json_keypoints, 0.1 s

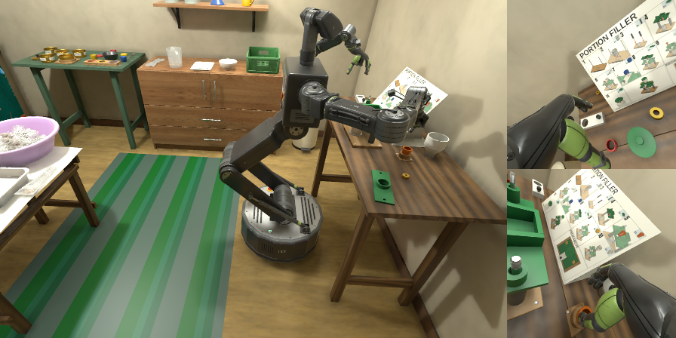R 483 -140 915, -1 1 -100, 74 67 0, 53, tips 15 13 125, 23 81 125, 6 81 125, -10 40 66, -21 39 60. L 361 338 1024, -1 0 -100, -98 -20 1, 96, tips 15 8 124, 23 -102 125, 6 -102 125, -10 -40 66, -21 -39 59. Base. Camera -157 -1244 1476, -2 80 -60, 100 5 3
{"right": {"points": [483.8, -141.1, 1034.9, 455.8, -164.5, 914.8, 509.9, -115.2, 914.9], "thumb": [15.1, 12.8, 124.6], "index": [23.4, 81.2, 125.4], "middle": [6.2, 80.8, 125.0], "ring": [-10.1, 40.2, 66.1], "little": [-21.3, 39.0, 59.6]}, "left": {"points": [363.1, 338.6, 1143.5, 304.9, 326.6, 1024.3, 418.1, 350.0, 1022.8], "thumb": [15.0, 8.4, 124.1], "index": [23.3, -102.3, 125.5], "middle": [6.4, -102.0, 125.1], "ring": [-9.6, -39.9, 65.9], "little": [-21.3, -38.8, 59.4]}, "base": [0.0, 0.0, 0.000]}

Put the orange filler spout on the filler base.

{"right": {"points": [496.2, -169.0, 1008.0, 465.2, -189.0, 888.1, 526.9, -149.1, 888.0], "thumb": [15.2, 12.6, 124.6], "index": [23.4, 80.6, 125.6], "middle": [6.2, 80.9, 124.9], "ring": [-10.2, 40.2, 66.7], "little": [-20.6, 39.1, 60.0]}, "left": {"points": [386.3, 360.3, 1113.5, 333.9, 333.3, 994.1, 435.8, 387.8, 993.0], "index": [23.2, -101.6, 125.2], "middle": [6.0, -102.1, 124.9], "ring": [-9.7, -39.8, 65.8], "little": [-21.1, -38.8, 59.5]}, "base": [-0.1, 0.1, 0.000]}
